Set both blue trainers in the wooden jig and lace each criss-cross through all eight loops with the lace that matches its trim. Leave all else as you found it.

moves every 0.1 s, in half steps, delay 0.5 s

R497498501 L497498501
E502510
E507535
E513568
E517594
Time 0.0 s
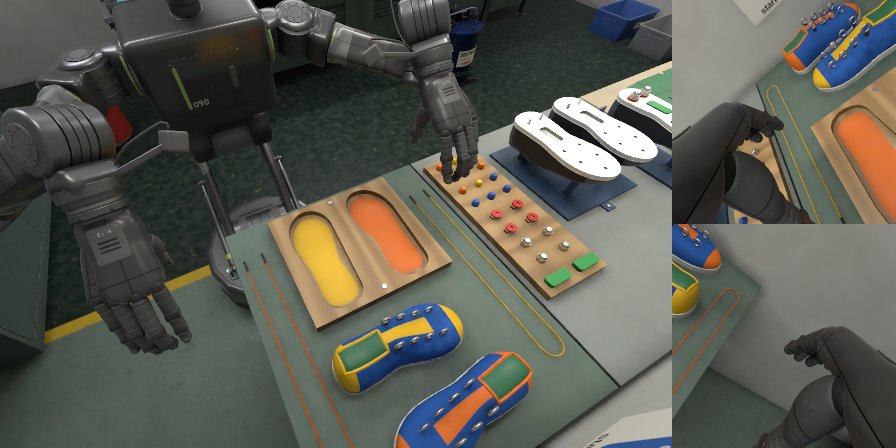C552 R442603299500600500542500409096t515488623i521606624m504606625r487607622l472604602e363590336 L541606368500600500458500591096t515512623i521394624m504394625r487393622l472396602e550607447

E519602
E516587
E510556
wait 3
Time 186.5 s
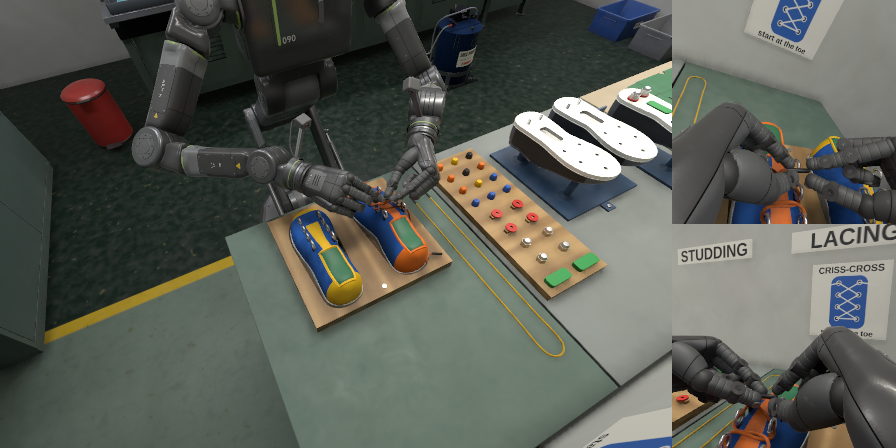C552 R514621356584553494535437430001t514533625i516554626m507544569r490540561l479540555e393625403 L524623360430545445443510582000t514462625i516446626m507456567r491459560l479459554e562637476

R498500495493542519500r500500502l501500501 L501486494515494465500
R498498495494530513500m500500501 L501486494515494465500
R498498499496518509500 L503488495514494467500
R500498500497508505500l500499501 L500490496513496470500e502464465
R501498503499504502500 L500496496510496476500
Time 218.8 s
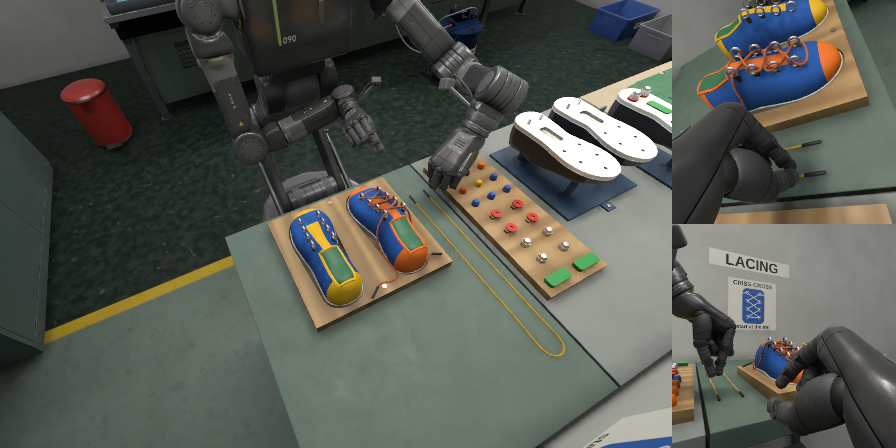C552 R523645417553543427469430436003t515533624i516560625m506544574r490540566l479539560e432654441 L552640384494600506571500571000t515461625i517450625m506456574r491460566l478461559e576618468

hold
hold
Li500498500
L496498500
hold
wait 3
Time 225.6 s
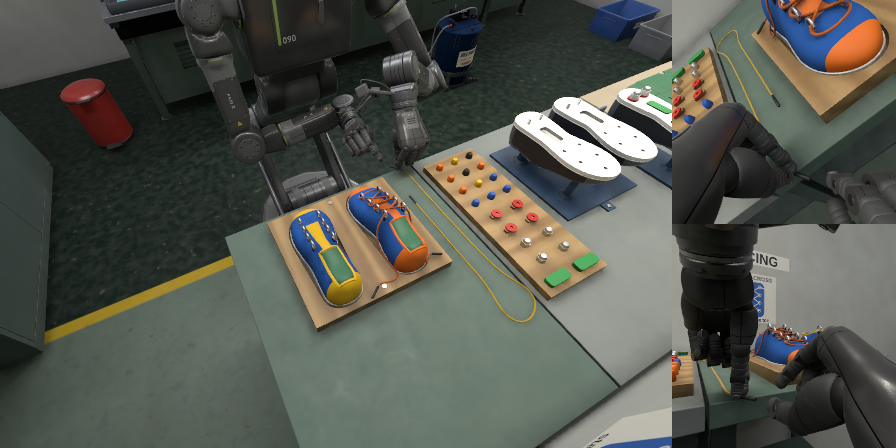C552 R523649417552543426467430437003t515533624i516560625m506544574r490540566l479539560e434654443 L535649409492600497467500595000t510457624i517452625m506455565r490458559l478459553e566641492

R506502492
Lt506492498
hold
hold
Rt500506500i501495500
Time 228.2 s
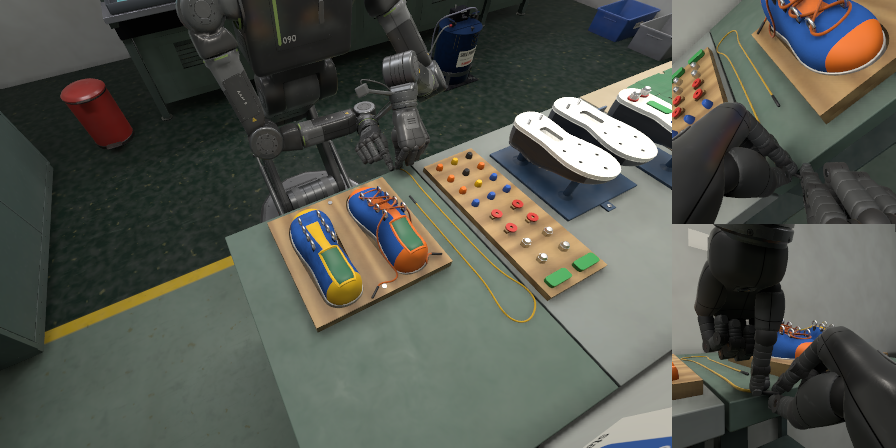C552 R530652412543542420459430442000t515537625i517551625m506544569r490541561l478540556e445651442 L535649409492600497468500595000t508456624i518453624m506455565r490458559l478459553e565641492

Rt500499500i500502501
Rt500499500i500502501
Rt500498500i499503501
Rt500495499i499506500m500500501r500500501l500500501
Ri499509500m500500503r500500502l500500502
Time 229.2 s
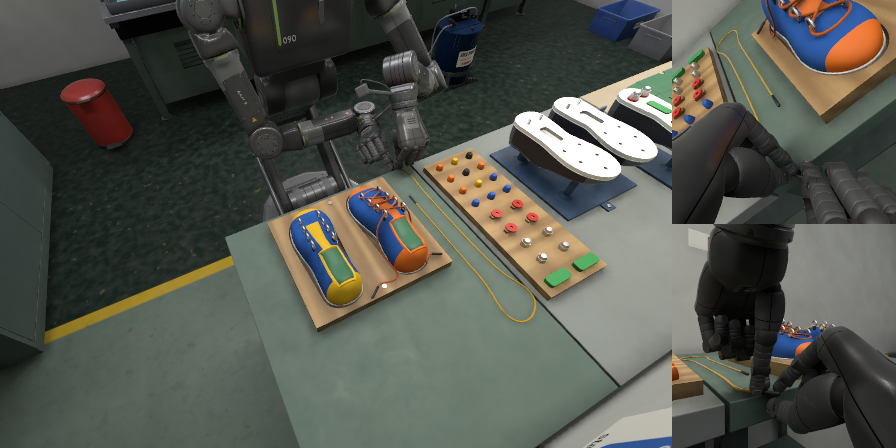C552 R530652412543542420459430442004t514532625i516558626m506544570r490541562l478540557e445651442 L535649409492600497468500595000t508456624i518453624m506455565r490458559l478459553e566641492

R500496500
Rt500502500i501495499m500500501
Rt500505500i501493499
Ri501494500
Rt500499500i501496500
R497498501t500501500i500497500
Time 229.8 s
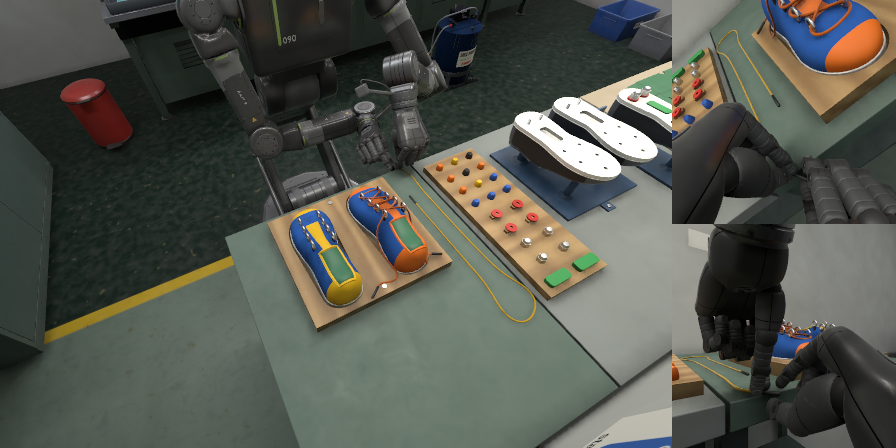C552 R530652412543542420459430442004t515533624i515561626m506544574r490540566l478539559e445651442 L535649409492600497468500595000t508456624i518453624m506455565r490458559l478459553e566641492

Rt500506498i500496498m500500498r500500499l501500499
Rm500500497r500500497l501500497
Ri501497499m500500497
Rt500505499m500500497r500500497l500500498
R498498499i501496499m500500497r500501498l500501498
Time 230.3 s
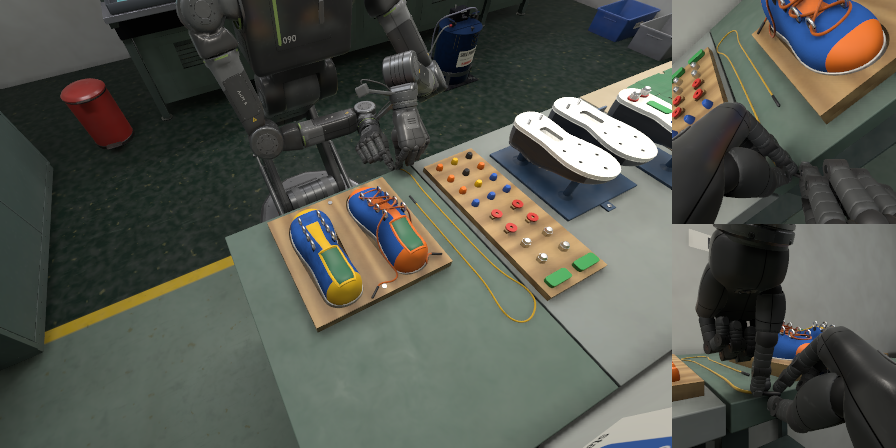C552 R530651412543542420459430442000t515535625i517553626m506544575r490540566l478539559e445651442 L535649409492600497468500595000t508456624i518453624m506455565r490458559l478459553e565641492

Rr500501498
hold
hold
hold
hold
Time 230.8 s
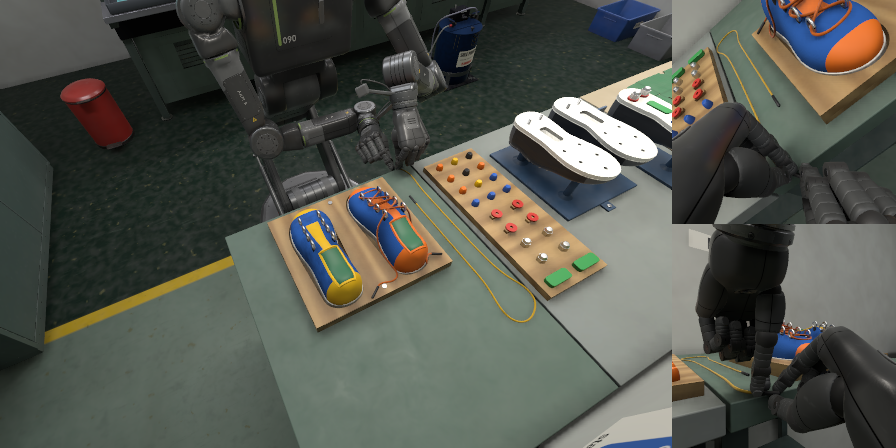C552 R530652412543542420459430442000t515537624i517553625m507544570r490540562l479540556e445651442 L535649409492600497468500595000t508456624i518453624m506455565r490458559l478459553e565641492

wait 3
L501494498
L504484497
L509470496t507497500i500501500m500501502r500500501l501501501
R498496499 L512460495t507505500i499492501m500501506r500502503l500500502
R498488499t502505499m500500499 L510466494t507510500i498487501m500500506r500502504l500501504
R498474499 L504478496i498487501m500500506r500502504
R500452496502494501500 L504478497498498504500m500500504r500501503
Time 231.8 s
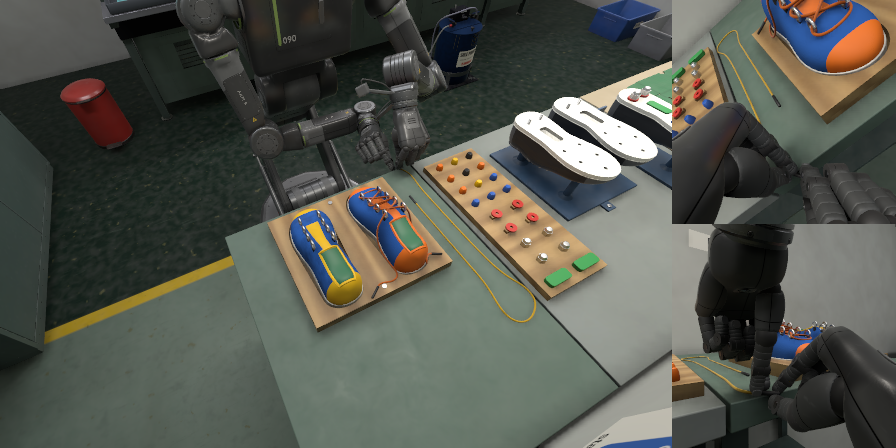C552 R530651412543542420459430442000t515537624i517553625m507544569r490541561l479541555e445651442 L536648409492600497468500595000t508456624i518454624m506455565r490458559l478459553e566641491

R501434489503486504500 L506466496495496506500r500500502l500500502
R504426475504470509500e471490441 L512448495489490513500r500500502
R507430463504458513500e455484419 L518434491484486519500
R508438457505448516500i501494498r500501499l500500499e446476408 L525436490480484521500r500499501l501501501
R511450456505444516500t501505498m500500499r500501498e438468409 L525448490479484523500
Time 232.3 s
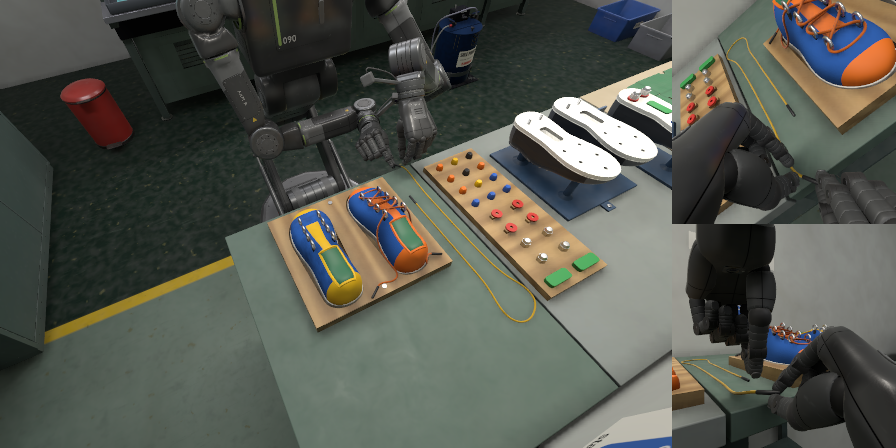C552 R530647412544542421460430441000t515537625i517553625m507544568r490541561l479541555e445651441 L538641408491600497467500595002t515466624i516441625m506456573r490461564l478460557e567638487

R513466457505442516500t501506498i501493498l500500499e433458406 L525470490480482526500
R513482457505444516500t501507498m500501498r500500498e432448408 L525486490480482526500
R512494459507446517500i500494498l501500499e435440411 L524498492481482524500
R511496461506452514500e444436420 L521500493481484520500
R507498472506466510500 L515500496487488513500
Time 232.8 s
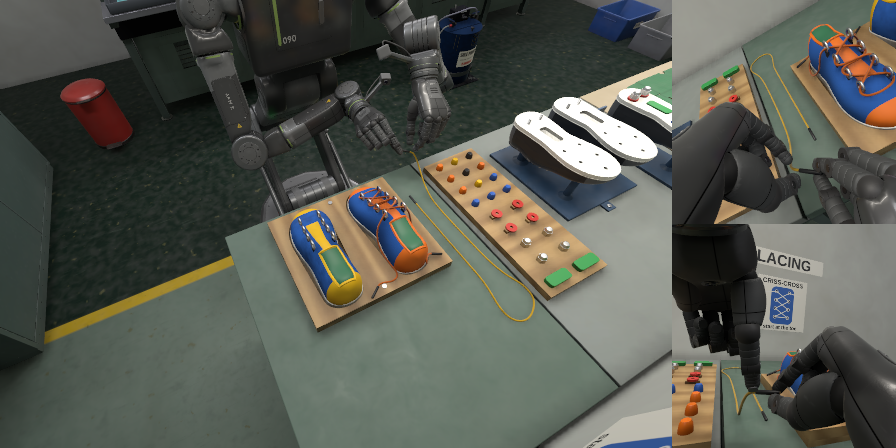C552 R534631404563552443493430428000t516537624i517553625m507544568r490542560l478541554e434646422 L543627405476595481456507590003t515466624i516440625m506456574r490460566l479461559e568638487

R503498481504480506500 L507500499493494510500
Rt501505499i501495498
R499498497500496500500t501503499i501496498m500500501r500500501 L500498500
Rm500499501l500500501
Rt499504499m500499501r500500501
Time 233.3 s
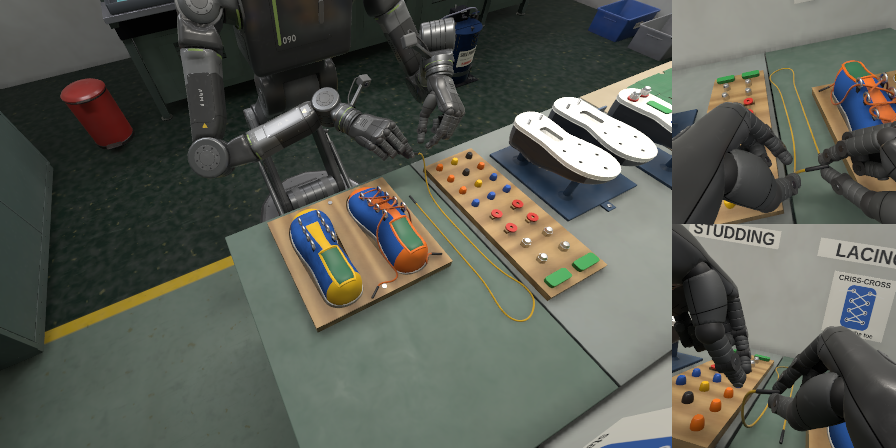C552 R537629395574563475532435431000t516538624i516552626m507545566r490542558l479541553e420632402 L548625402463585463442510581003t515466624i516440625m506456574r490460566l479461559e564643495

Ri500498500m500500501r500500501
Rm500500501
Rt500503499
Rt501504499i501496499
Ri501495498
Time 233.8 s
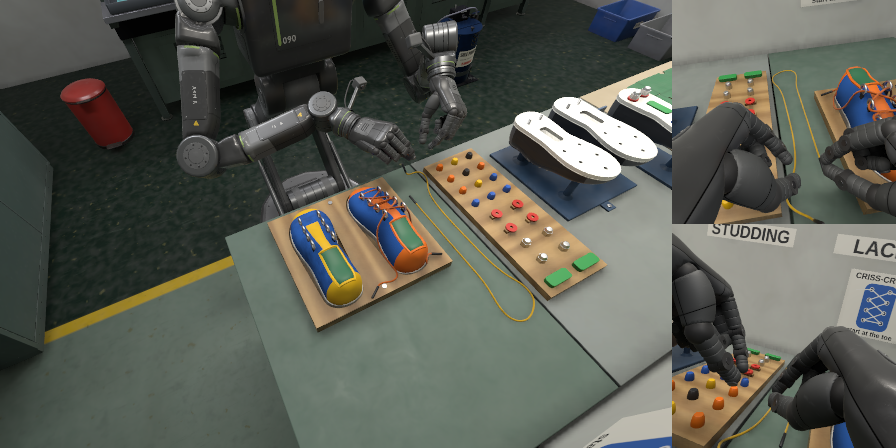C552 R537629395574564479536436432000t516539624i517551625m507544567r490541559l479541554e418630400 L549625402461584462442510581003t515466624i516440625m506456574r490460566l479461559e563643495

Rt500504499i500496499
hold
R498500504500504500500t500502499i500498499m500500501r500500501l500500501 L496500503499502497500
R496504509498508499500t500498500i500503500m500500503r500499503l501499502 L495504502498506495500t500495499i500505499m500500499r500500499l500500499
R491514522496516496500t500495500i499508500m500500506r500498504l501498503 L488512505499518488500t500498500i500502500m499500500r500500501l500500501
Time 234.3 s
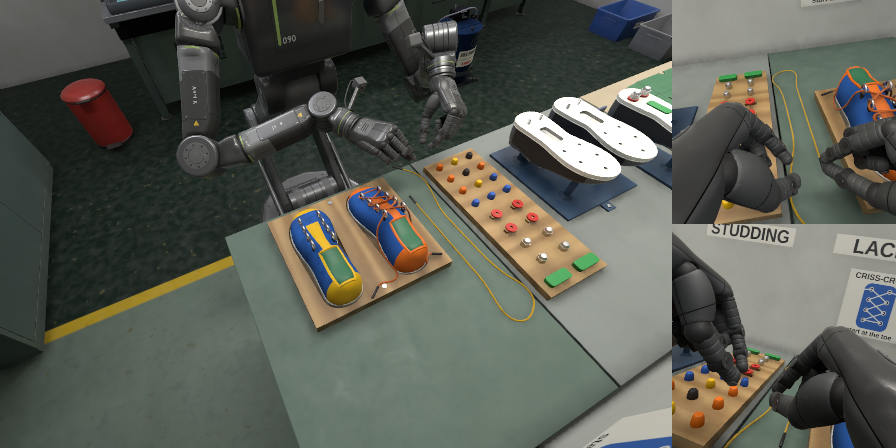C552 R537629395574564479536436432000t515540624i517551625m507544568r490541560l478541554e418631401 L549625402461584462442510581003t515466624i516440625m506456574r490460566l479461559e563643495

R485524535493528492500t500496500i498511501l500499503 L482520509503532481500i500501500r499500500l501500500
R481532546490538488500i499508500r500500502 L477526511504546473500t500502501i500498501m500500501r500500501l500500501
R478536552489544486500t500498500r500500502l500500502e535564591 L476530512506552470500t500497501i500503501
R477540555490548484500e538556593 L473534513509554469500t500496500i500504500
R478538554491548482500r500500501 L471534512511552470500t500494500i501507500
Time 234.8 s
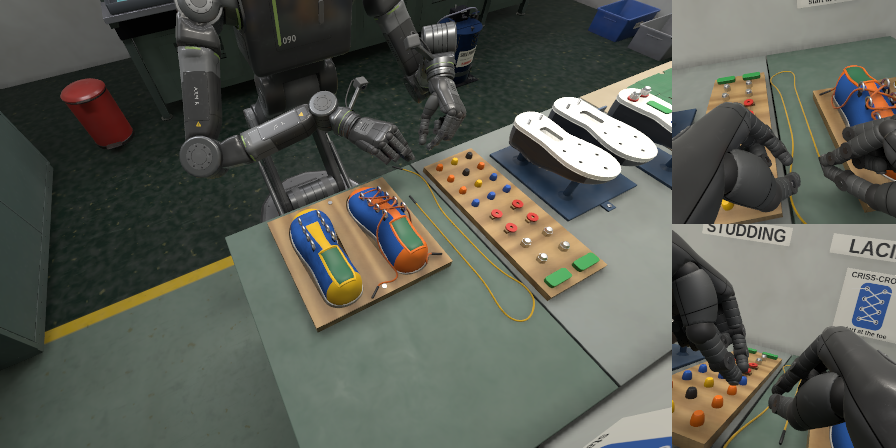C552 R537630396573563474531435431000t515537624i517553626m507544571r490540563l479539556e419634404 L548626402463585464447512584000t515464624i516443625m506456574r490460566l479461559e564643497

R478540554492548480500 L470534510515552470500t500497499l500500499
R478540552495546479500 L470532510517550470500t500495498i501506498m500500499r500500498
R479538550497542479500 L476526508517540475500t500493498i501508498m500500497r500500497l501500497
R482532545496540480500 L481518506512528481500t500495499i500505499r500500497
R486524533498530486500 L487508503508516488500i501504499m500500497r500500497l501500497
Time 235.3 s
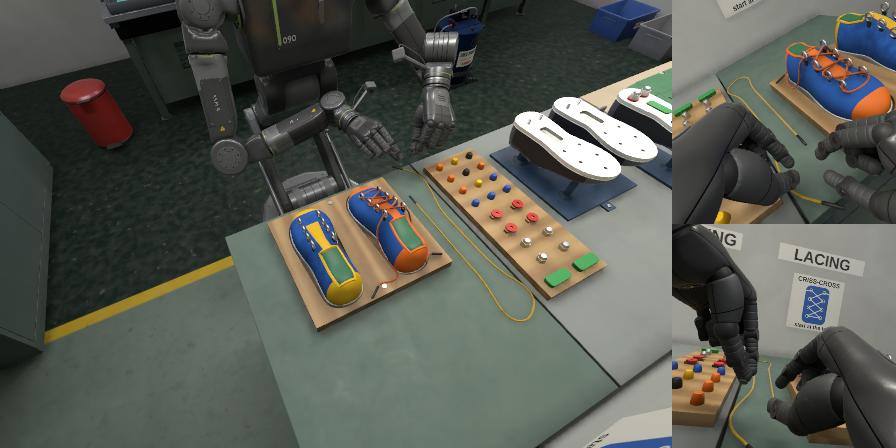C552 R531639408565551443496428431004t515533624i516560626m507544574r490540566l479539559e428649426 L542635406475595484491514599000t515461625i516446626m506456574r490460567l479461560e572638499

R490514520500518491500 Li501505498m500500497r500500497
R494506508500508496500 L498500499t501494498m500500497r500499498l500499498
L498500499t501496499i500501500m500500499l500499500
Li500499500m500500502r500500502l500500502
Lt500495499m500500503r500500503l500501503
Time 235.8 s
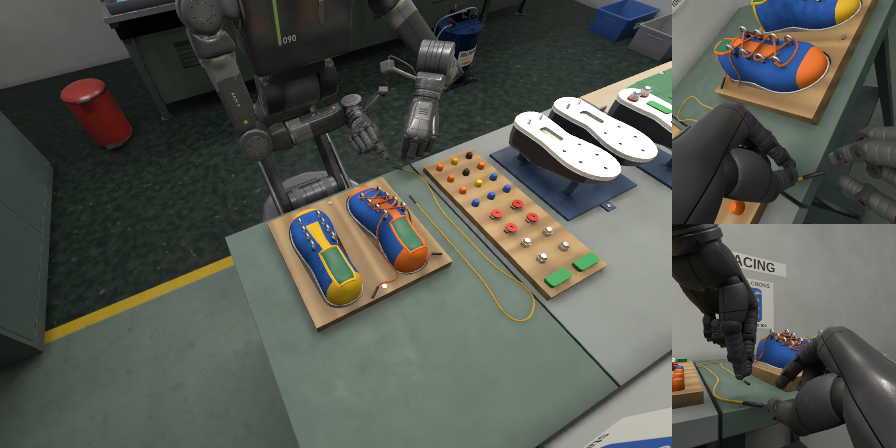C552 R526648419548539421461429441004t515533624i516560626m507544574r490540566l479539559e438654447 L538642409491600501523501597000t515460625i517449625m506456571r490460563l479461557e576633493

Lt500494499i500501500
Lt500496499i500499500m500500502
Lt500494498i500502499r500500501
Lt501494498i501505498m500500499r500500499l500500499
R498498499 Lm500500497r500500498l500499498
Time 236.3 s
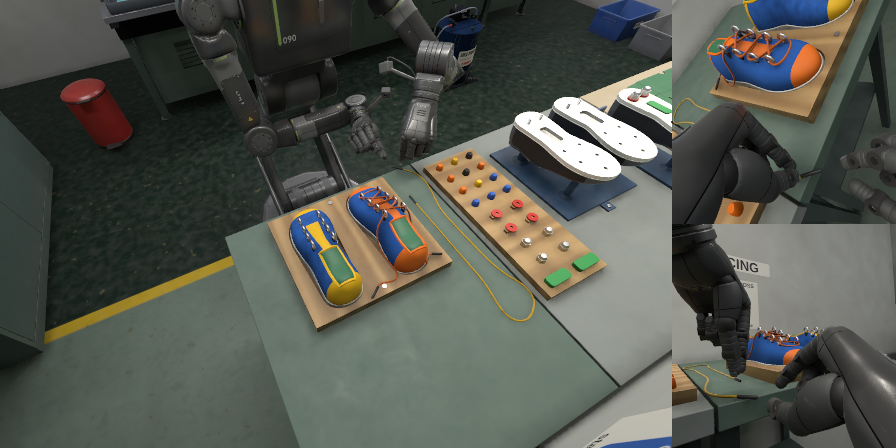C552 R525649420546538420457430443004t515533624i516560626m507544574r490540566l479539559e439654449 L538642409492600502524500597000t515461625i517450625m506456571r490460563l479461557e576633492

Lm500500497r499500497
Lm500500498r499499498l500499498
hold
Lm500500499
L498500499r500500499
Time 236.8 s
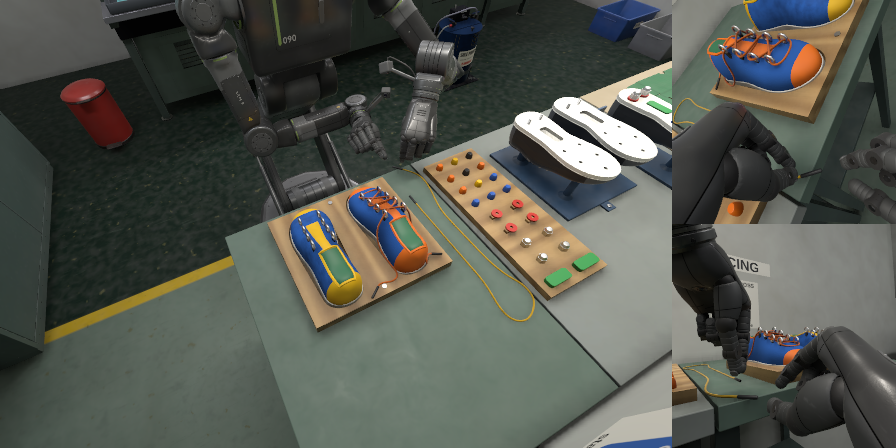C552 R525649420546538420458430442004t515533624i516560626m507544574r490540566l479539559e439654449 L538642409492600501524501597000t514459624i517448626m506456571r491459563l478461557e576633492

L498502499i501504499
L498506499500502500500t501496498
L496514498
L496522498t500496498
L498528499
L498524499
L497516501
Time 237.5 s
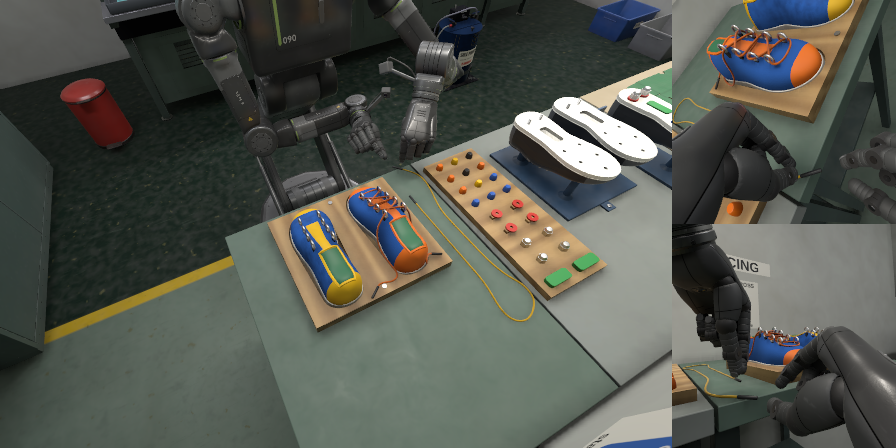C552 R525649420546538420458430442004t515533624i516560626m507544574r490540566l479539559e439654449 L538642409492600501524501597000t515458624i517447626m506456569r490459561l478460555e576633493

L498508499
hold
hold
hold
Lt500496499
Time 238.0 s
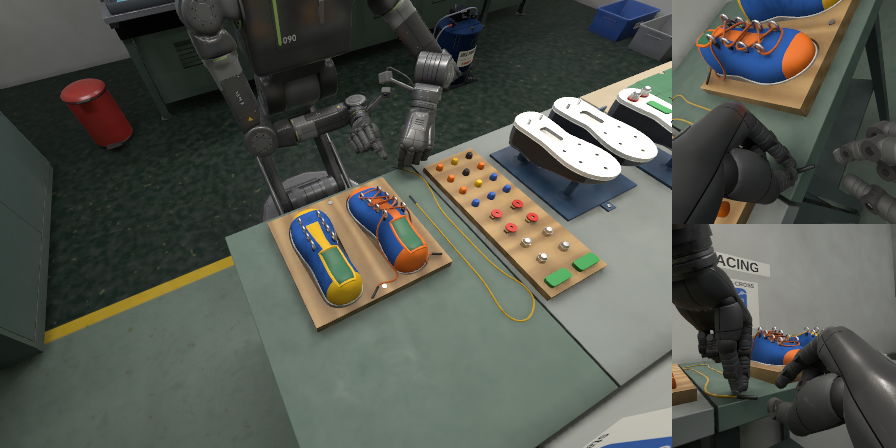C552 R525649420546538420458430442004t515533624i516560626m507544574r490540566l479539559e439654449 L537648409492600502524501597000t515459624i518448626m506456569r490459561l478460555e574635495

hold
L498500499i500503499
L498502499
L498504499
Lt501495498i501507497m500500499
L497502501t501495498m500500498r500499499l501500499
Lt501494498r500499498l501500498
L496502503i500507498m500500498
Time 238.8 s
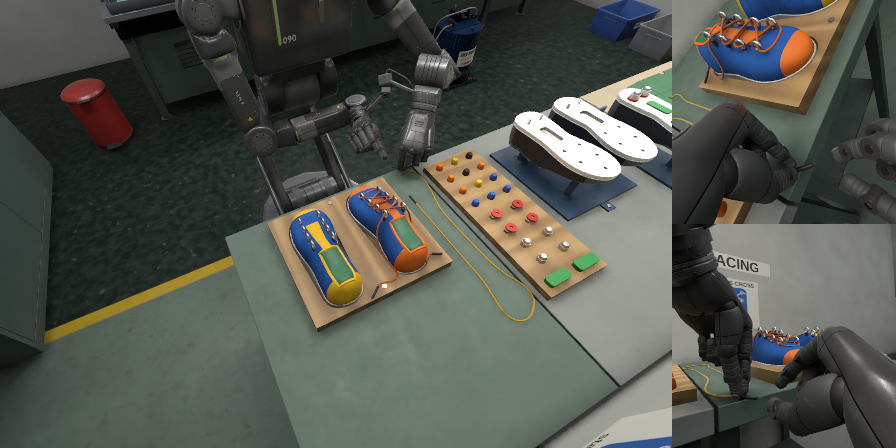C552 R525649420546538420458430442004t515533624i516560626m507544574r490540566l479539559e439654449 L537649409492600501524501597000t514458624i517449626m506456569r490459561l478460555e574635496

hold
Lt502493499i501509497
L499502502
Lr500500499
Lt503492498
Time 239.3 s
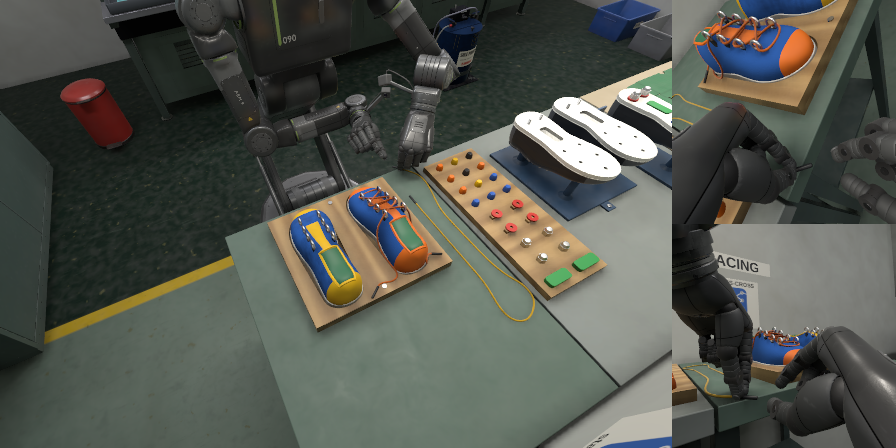C552 R525649420546538420458430443004t515533624i516560626m507544574r490540566l479539559e439654449 L537649409492600501524501597000t514457623i518449625m506456567r490458559l479460554e574635496

hold
Li501510497
R503500495
R508502488
R515506479501500498500e516494486
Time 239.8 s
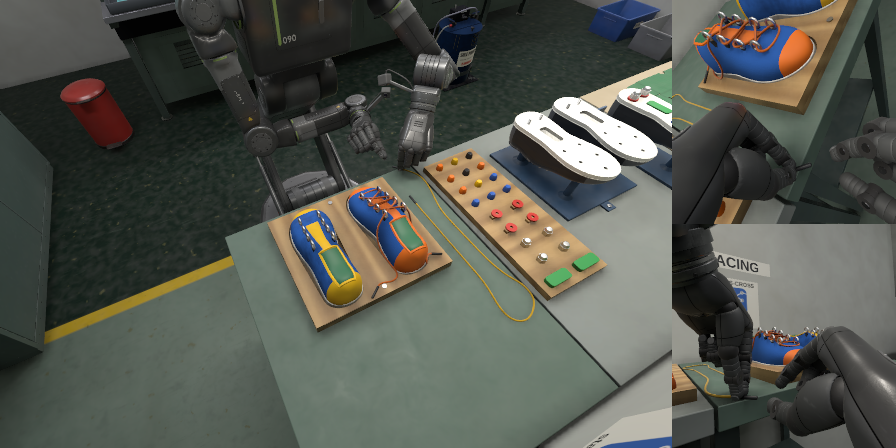C552 R525649420546538420458430443004t515533624i516560626m507544574r490540566l479539559e439654449 L537649409492600501524501597000t513458624i517448626m506456566r490458558l479460553e574635496

R521510471499500497500e523490476
R522510469e526488471
R521508472e524488474
R513506482e517492484
R508502488 L497502501t503491498
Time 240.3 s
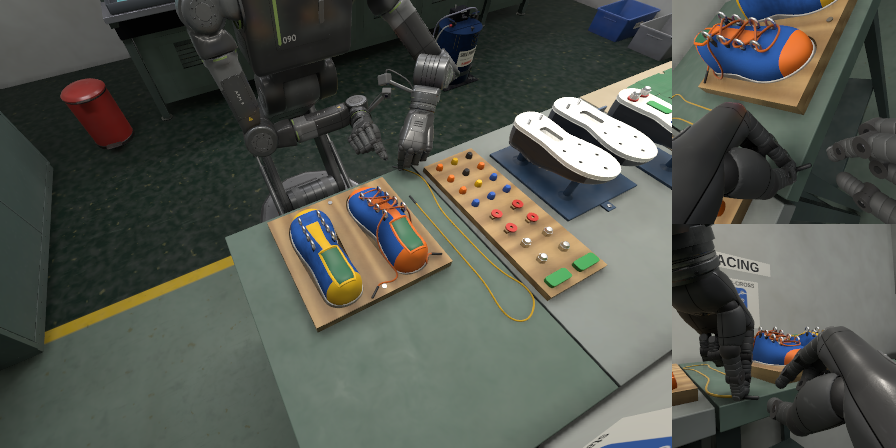C552 R527649418546538420457430442004t515533624i516560626m507544574r490540566l479539559e441653448 L537649409492600501524501597000t513458625i517449625m506456566r490458558l479460553e574635496

R503500495
Lt503489497
Li501508497
hold
hold
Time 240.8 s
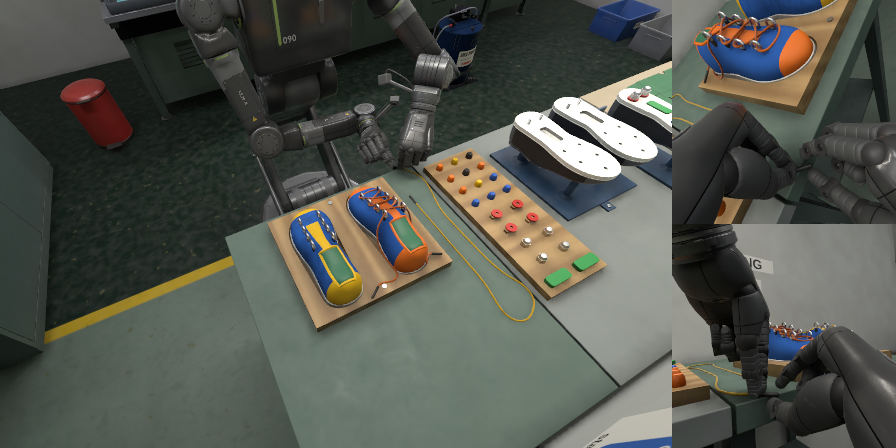C552 R532652412546537420457430443004t515533624i516560626m507544574r490540566l479539559e445651442 L537649409492600501524501597000t513459625i517451625m506456566r490458558l479460553e574635496

Rt500504500i501495500 L498500499
Rt500505500i501494500
Rt500505500i501493499 L498502499
Rt500501499
Rt501505498i501495498m500500499r500501499l500501499
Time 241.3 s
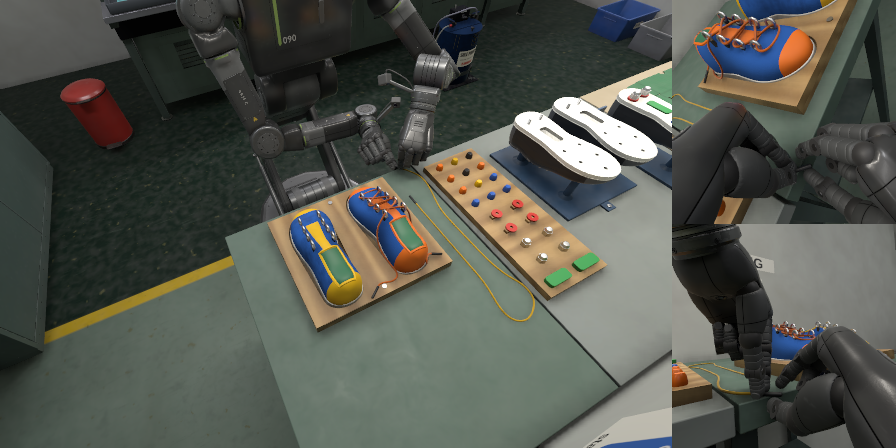C552 R532652412547537420457430443004t515533624i516560626m507544574r490540566l479539559e445651442 L537649409492600501524501597000t512460625i517451625m506456566r490458558l479460553e574635496

Rm500500497r500500497l501500498
Rt501506499l501500497
Ri500496499m500500497r500500497
Rm500500497r500500497l500500498
Rm500500497l500501498
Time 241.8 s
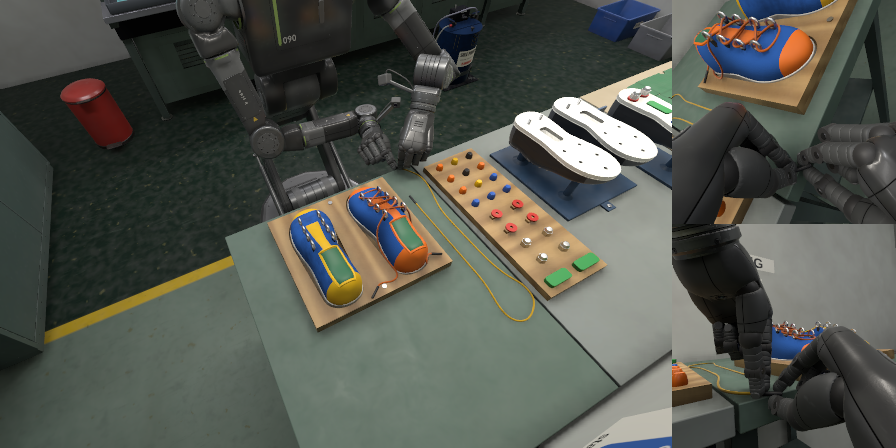C552 R532652412547537420457430443000t515536624i517554625m507544574r490540566l479539559e445651442 L537649409492600501524501597000t512460625i517451625m506456566r490458558l479460553e574635496

Rt501506498i501495498m500500497r499501498
hold
Rm500500498r500501498l500501498 L500496500
L503488499l500499500
L509474496t504491497i501505498m500500501r500500501l500500501
